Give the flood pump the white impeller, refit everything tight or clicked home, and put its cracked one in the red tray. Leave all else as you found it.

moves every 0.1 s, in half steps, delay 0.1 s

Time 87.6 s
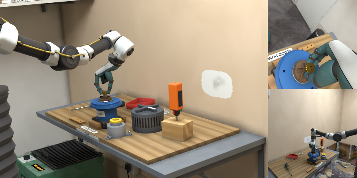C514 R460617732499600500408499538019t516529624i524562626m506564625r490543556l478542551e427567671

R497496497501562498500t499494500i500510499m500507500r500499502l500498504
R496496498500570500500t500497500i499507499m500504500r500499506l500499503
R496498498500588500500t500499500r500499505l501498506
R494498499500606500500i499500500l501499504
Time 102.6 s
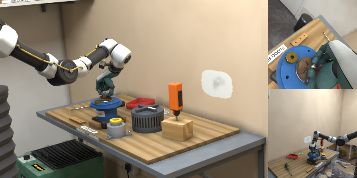C514 R460625732500600500425500567004t518532606i518560608m506544566r490540559l479540553e426580662

R496494498
R496488498t499504498m500501498r500501499l500501499
R498478499
R498470499
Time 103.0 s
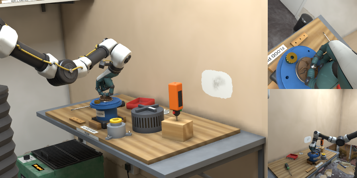C514 R460624732500600500425500567004t518532606i518560608m506544563r490541557l478541551e426580662

R500466500500504500500i502492496m500501500r499502499
R504468500500510500500
R515478500500520500500
R524492500500530500500
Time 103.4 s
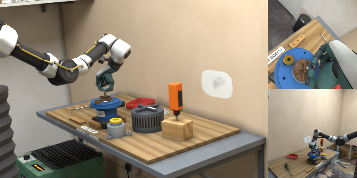C514 R461619732500600500427500569005t518532606i519560608m506545563r490543556l478542551e426579662

R530502502500538500500
R531504503501540498500
R531502503501542498500
R530506502500540500500
